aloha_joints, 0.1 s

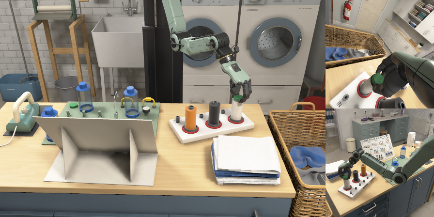R joints -25 23 90 4 -75 -4, 650 301 1014, 0 3 -100, 87 50 1, 31, tips 19 29 149, 31 79 149, 7 78 149, -13 52 67. Torso joints 789. Camera 1926 -94 1725, -86 3 -51, 5 100 -2
[-0.430, 0.396, 1.575, 0.077, -1.316, -0.078, 0.27, 0.019, 0.029, 0.149, 0.031, 0.079, 0.149, 0.007, 0.078, 0.149, -0.013, 0.052, 0.067, 0.789]

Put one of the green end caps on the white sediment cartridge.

[-0.430, 0.396, 1.564, 0.077, -1.316, -0.078, 0.14, 0.023, 0.062, 0.138, 0.029, 0.063, 0.145, 0.007, 0.062, 0.143, -0.013, 0.052, 0.067, 0.789]
